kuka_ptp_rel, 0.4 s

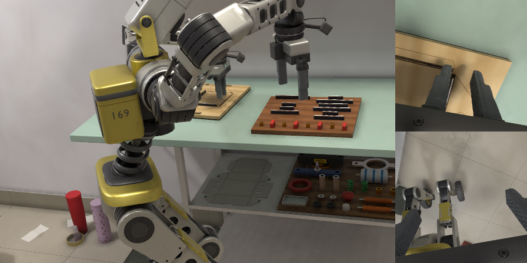R joints -7 131 30 113 -45 90 -143, 330 -280 327, 0 0 -100, 0 -100 0, 110. L joints 83 90 -92 114 86 -82 -15, 339 418 72, 0 0 -100, -63 -77 0, 26. Torso joints 351. Base. Camera -159 -1466 811, 18 89 -41, 96 -25 -12

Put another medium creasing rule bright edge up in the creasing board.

R: PTP_REL {A1 0.05, A2 0.03, A3 0.04, A4 -0.07, A5 0.06, A6 0.09, A7 -0.02}
L: PTP_REL {A1 3.23, A2 -20.57, A3 -1.60, A4 -9.65, A5 0.64, A6 -1.83, A7 12.61}
